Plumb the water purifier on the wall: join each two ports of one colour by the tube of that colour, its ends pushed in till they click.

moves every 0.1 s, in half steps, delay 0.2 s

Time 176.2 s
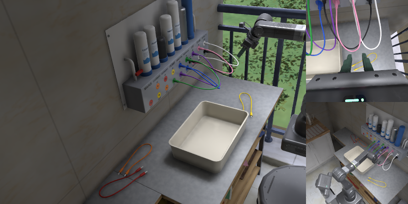C536 R600704628459587528556500583028e695645553

B500502500
B500507500
B500515500
B500524500
B500532499
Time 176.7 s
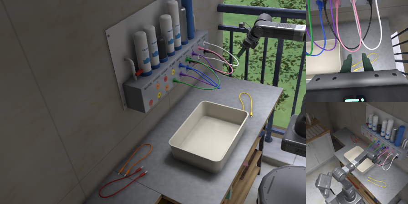C536 R599704626458587528556500583028e694645551

B500538499
B500544499
B500550499
B500556499
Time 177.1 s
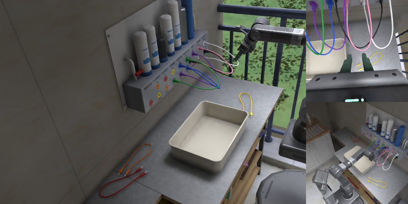C536 R591704614459587528557500583028e685645537

B500560499
B500564499
B500567499
B501569499
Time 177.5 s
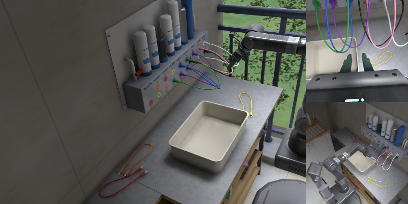C536 R577704593459587528557500582028e670645515

B501569499
R500500500 B500569499
B500569499
B500567499
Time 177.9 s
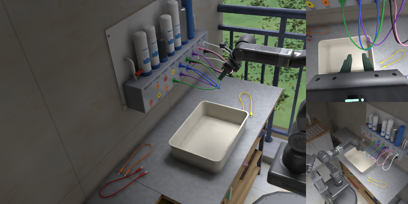C536 R562704571459587528557500582028e657645496

B500565499
B500561499
B500557499
B500551500
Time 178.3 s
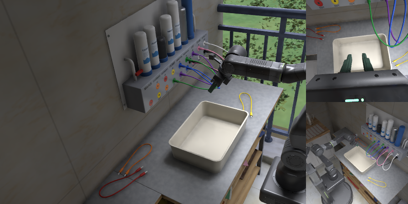C536 R545704543459587529557500582028e637645465

B500545500
B500539499
B500533499
B500525500
